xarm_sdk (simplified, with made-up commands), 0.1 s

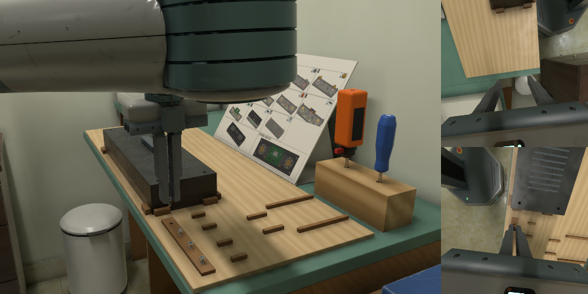R 393 -290 871, 0 0 -100, 99 -15 0, 8. L 574 411 952, 0 0 -100, -99 14 0, 70. Base. Camera 97 -878 1167, 54 78 -31, 82 -57 -1
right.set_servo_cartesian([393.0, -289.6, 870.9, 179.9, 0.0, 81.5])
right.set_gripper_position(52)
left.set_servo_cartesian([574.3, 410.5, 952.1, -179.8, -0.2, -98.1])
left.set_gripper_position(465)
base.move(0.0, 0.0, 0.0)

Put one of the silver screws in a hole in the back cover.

right.set_servo_cartesian([397.0, -263.8, 908.2, 180.1, 0.1, 81.5])
right.set_gripper_position(0)
left.set_servo_cartesian([574.2, 410.6, 952.0, -179.8, -0.2, -98.1])
